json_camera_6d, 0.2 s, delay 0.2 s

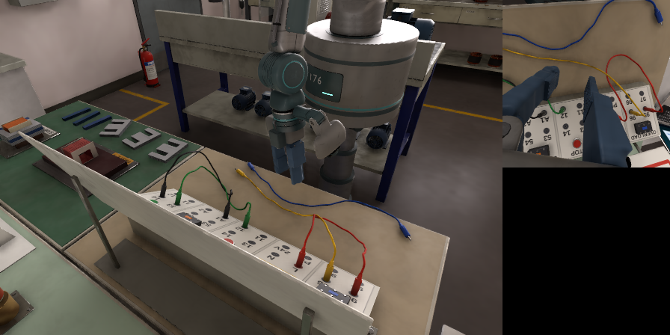R 105 22 738, 18 84 51, 53 36 -77, 45. Camera 1418, -4 -80 -60
{"arm": {"position": [0.105, 0.022, 0.738], "rotation": [0.826, -0.412, 0.384, 0.534, 0.356, -0.767], "gripper": 0.045}}

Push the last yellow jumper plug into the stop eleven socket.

{"arm": {"position": [0.083, 0.004, 0.771], "rotation": [0.631, -0.615, 0.473, 0.744, 0.309, -0.592], "gripper": 0.045}}
